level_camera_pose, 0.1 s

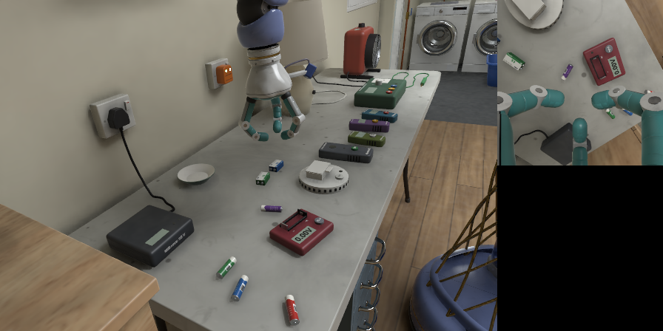R 31 272 636, 8 100 -3, -20 -1 -98, 34, tips 0 -28 133, 20 11 133, -20 11 133. Camera 471, -4 46 89, 100 9 0
R508568409508600497480499402034t500500500i500500500m500500500

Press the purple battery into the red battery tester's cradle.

R503570416508600498476500403029t500505500i499499500m501499500
